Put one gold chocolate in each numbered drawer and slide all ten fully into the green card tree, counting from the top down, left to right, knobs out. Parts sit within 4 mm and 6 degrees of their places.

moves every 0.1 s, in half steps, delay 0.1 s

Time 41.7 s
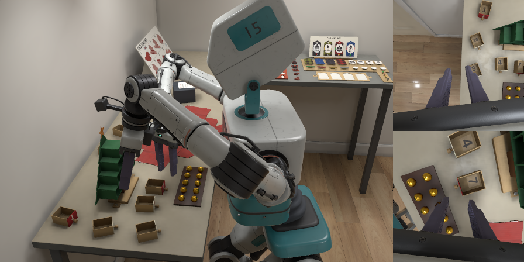C531 R469697516500600499416500554043e474628591 L449649440474597499496500600031e516601387

R510498508500462500500
R510496508500462500497
R512498508501462498500
R511498506501462498497
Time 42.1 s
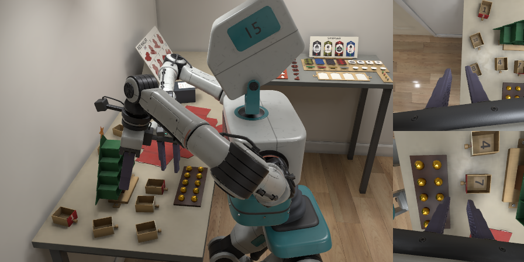C531 R472696517500600499404500527037e474629593 L449649440474597499496500600031e516602387

R511498506500462500500
R512498508500462500497
R512500508500462500500
R510502508500462500500e503502505
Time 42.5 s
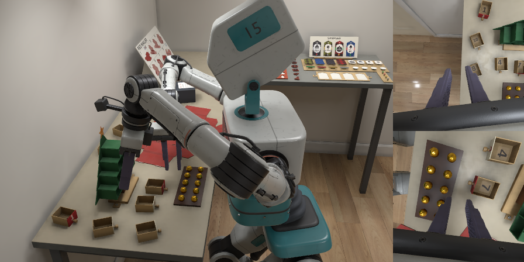C531 R474696519500600499400500498031e474631594 L449649440474597499496500600031e516602387

R510504508500460500500
R512504508500460500500
R512506508500462500500
R511504506500462500500
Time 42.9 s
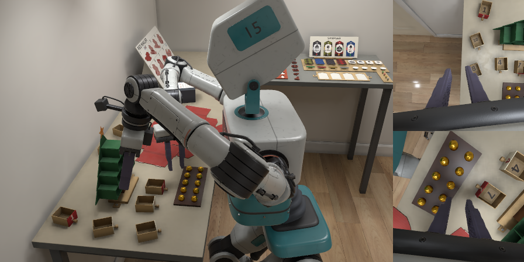C531 R476696521500600499405500468031e475632596 L449649440474597499496500600031e516601387

R511504506500462500500
R512504508502462501500
R512504508500462500500
R513504506500462500500
